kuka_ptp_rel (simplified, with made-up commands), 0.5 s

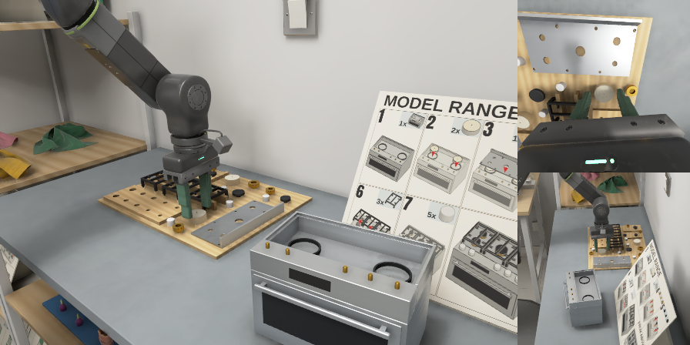R joints 10 53 83 0 44 83, 572 -155 40, 0 0 -100, -100 5 0, 48. Torso joints 482. Base. Camera 5 -650 393, 80 49 -36, 51 -86 -4

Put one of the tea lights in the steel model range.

PTP_REL {A1 0.00, A2 1.41, A3 -0.01, A4 0.01, A5 -1.37, A6 -0.01}
